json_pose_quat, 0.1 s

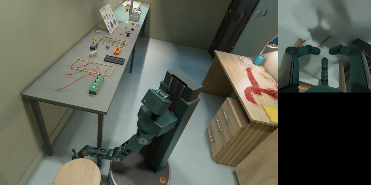R 421 -323 143, 0 0 -100, -89 45 0, 26, tips 0 -22 137, 18 11 137, -18 11 137. Base. Camera 619 427 1620, -54 -56 -62, -79 58 16
{"arm": {"position": [0.421, -0.323, 0.143], "rotation": [0.003, -0.525, 0.851, 0.000], "gripper": 0.026, "thumb": [0.000, -0.022, 0.137], "index": [0.018, 0.011, 0.137], "middle": [-0.018, 0.011, 0.137]}, "base": [0.000, 0.000, 0.000]}

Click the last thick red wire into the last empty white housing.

{"arm": {"position": [0.421, -0.323, 0.124], "gripper": 0.027, "index": [0.019, 0.011, 0.137], "middle": [-0.019, 0.011, 0.137]}}
